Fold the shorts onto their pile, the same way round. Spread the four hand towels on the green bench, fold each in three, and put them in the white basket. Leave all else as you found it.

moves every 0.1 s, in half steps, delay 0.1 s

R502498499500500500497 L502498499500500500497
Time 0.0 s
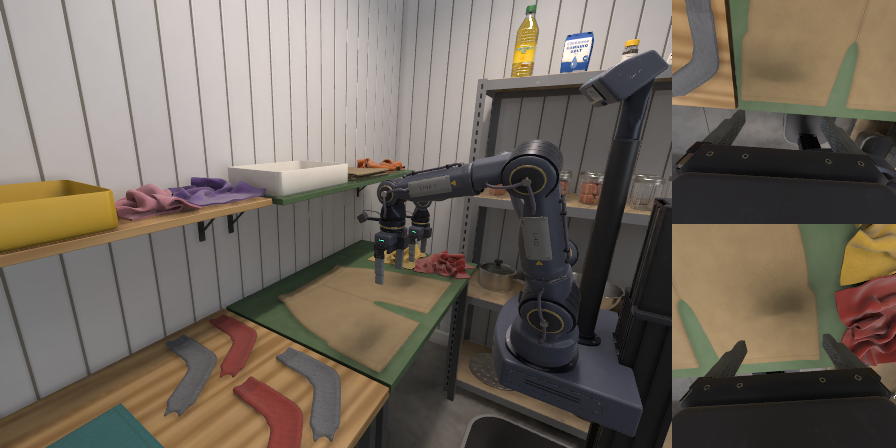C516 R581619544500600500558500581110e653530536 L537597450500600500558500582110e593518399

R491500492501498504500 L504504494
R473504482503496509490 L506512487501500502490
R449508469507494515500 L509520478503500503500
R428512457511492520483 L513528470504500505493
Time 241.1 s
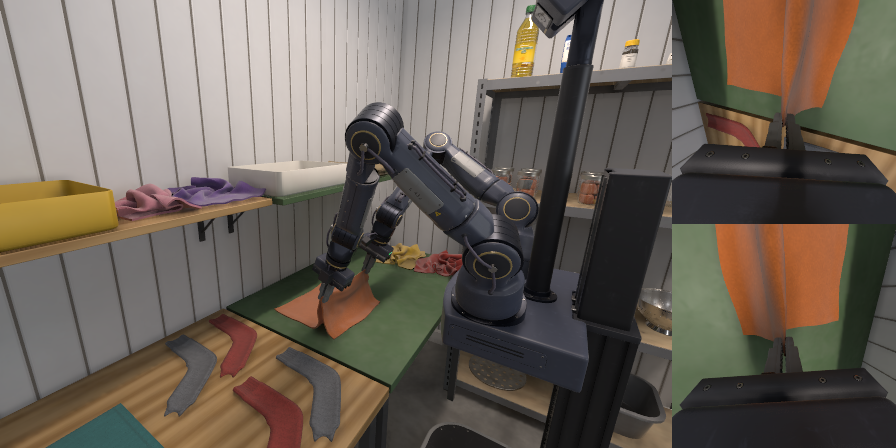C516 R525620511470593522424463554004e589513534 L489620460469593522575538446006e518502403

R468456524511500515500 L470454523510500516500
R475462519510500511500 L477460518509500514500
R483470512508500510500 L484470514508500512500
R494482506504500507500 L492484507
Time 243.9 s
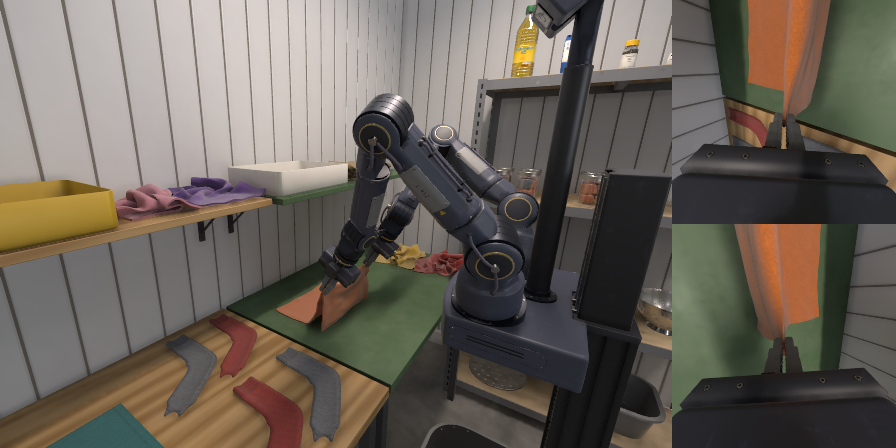C516 R528614510459587529430450551004e592508531 L492614458459586529570550450006e521499397

R546532468496500495500 L547532469496500493500
R543538471496500493500 L543536471496500493500
R542542473496500493500 L541542471496500495500
R538544475496500493500 L538546475496500495500
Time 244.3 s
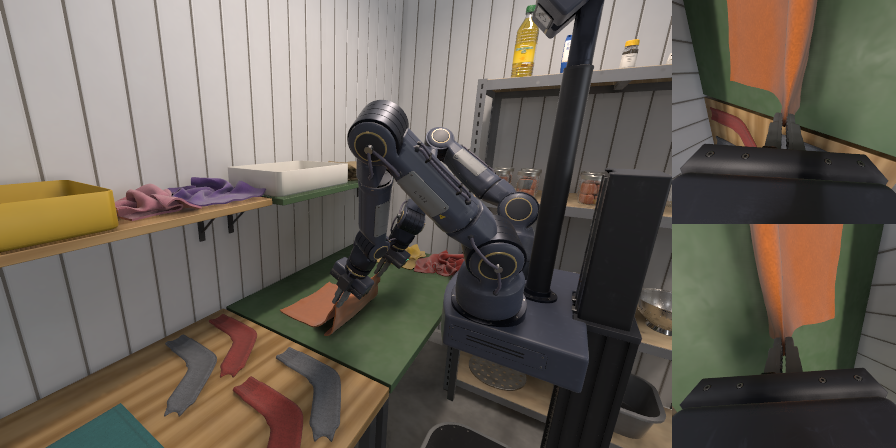C516 R537621503463589527428454552004e588511531 L501621452463589527572546448006e518503395

R534546476496500495500 L534546476496500495500
R537550477496500495500 L534548476496500493500
R535550478496500495500 L534548476496500495500
R533548478496500495500 L533548478496500495500
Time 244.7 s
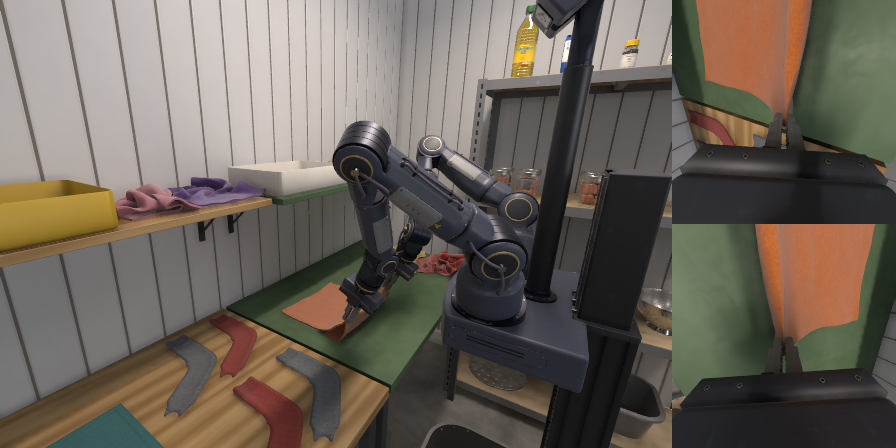C516 R545633497467591524426459553004e581520530 L509632446467591524575541447006e509515393

R533550478496500495500 L533550478496500495500
R532548481496500495500 L529548480497500497500
R524540483 L526540483497500497500
R517530488497500497500 L520530489497500497500
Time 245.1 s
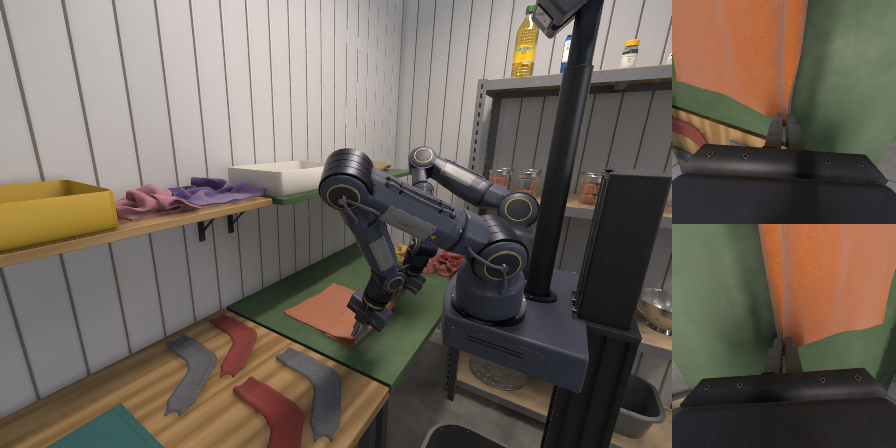C516 R552643493470593521424463554004e575529530 L515643442470593522576537446006e503527393

R511516494 L511516494
hold
hold
hold
